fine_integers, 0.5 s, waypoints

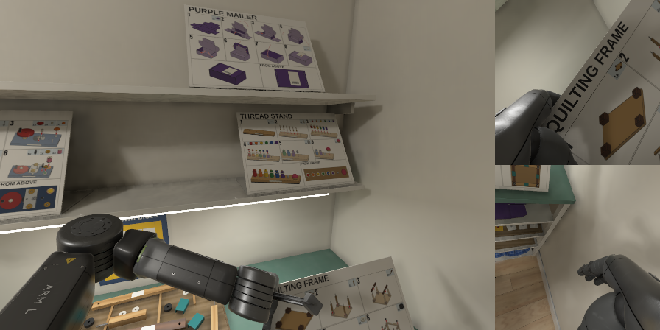R 278 -377 203, -25 5 -97, 95 -16 -26, 96, tips 15 -12 123, 21 106 124, 4 106 125, -13 107 122, -28 104 102. L 476 154 204, 14 3 -99, -97 -18 -14, 96, tips 15 12 123, 23 -106 124, 6 -106 125, -10 -40 66, -22 -39 60. Base. Head 24 13. Camera 79 37 670, 89 39 -22, 40 -91 0
27849,-37719,20322,-22395,-18904,2459,9600,1496,-1205,12306,2111,10566,12424,396,10634,12532,-1254,10669,12162,-2814,10436,10223,47556,15400,20429,-23231,19409,-1376,9600,1507,1227,12299,2294,-10596,12417,592,-10618,12530,-1019,-4008,6640,-2169,-3891,6004,0,0,0,4163,2192

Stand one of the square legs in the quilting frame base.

27840,-37804,20294,-22437,-18958,2408,9600,1492,-1201,12307,2112,10562,12425,393,10631,12533,-1256,10666,12164,-2816,10434,10224,47576,15327,20515,-23222,19407,-1351,9600,1502,1200,12308,2355,-10555,12428,446,-10618,12530,-1021,-4023,6627,-2116,-3919,5986,517,-491,-64,4163,2192
